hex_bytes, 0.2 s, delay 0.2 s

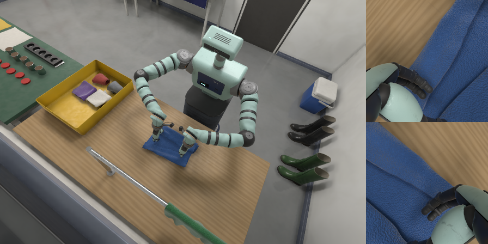R -49 977 489, 25 88 39, -48 47 -74, 42, tips 12 12 104, 18 67 105, 4 67 105. L 108 976 401, 25 89 39, 48 -46 74, 42, tips 12 -12 104, 18 -66 105, 3 -67 105. Base. Camera 1832, 8 85 52, 100 -10 0

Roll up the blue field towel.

7FA79D7B86EB7EC80854C8057DF80080082080180081F8008008627AE91080580257B80C8208018007DF8018007DA800800800800
